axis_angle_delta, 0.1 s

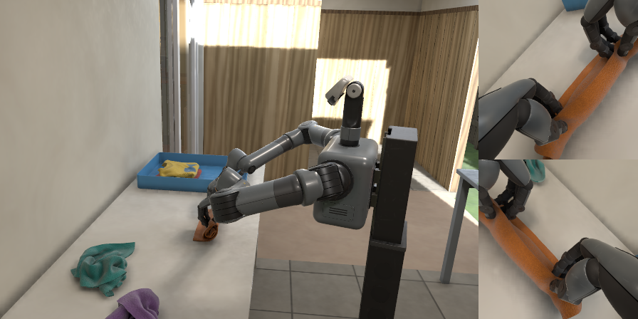R 593 -158 861, -11 -2 -99, 86 50 -11, 2, tips 18 40 122, 25 58 125, 6 59 124, -13 53 121. L 549 6 859, -12 -2 -99, -99 2 12, 5, tips 18 -38 122, 25 -61 125, 6 -59 125, -13 -54 121. Base. Camera -96 1387 1605, 34 -89 -30, -93 -37 3

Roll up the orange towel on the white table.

right position: 0.0 0.0 0.0; rotation: 0.23 0.92 0.32 0.1; gripper: 0.0; thumb: 0.4 2.9 -1.4; index: -0.2 -1.9 -0.8; middle: 0.0 -1.0 -0.4; ring: 0.0 0.0 0.0
left position: 0.0 0.0 0.0; rotation: -0.31 0.78 -0.55 0.1; gripper: 0.0; thumb: 0.3 -3.0 -1.5; index: -0.2 2.0 -0.8; middle: 0.0 1.0 -0.4; ring: 0.0 0.0 -0.1
base: 0.0 0.0 0.0
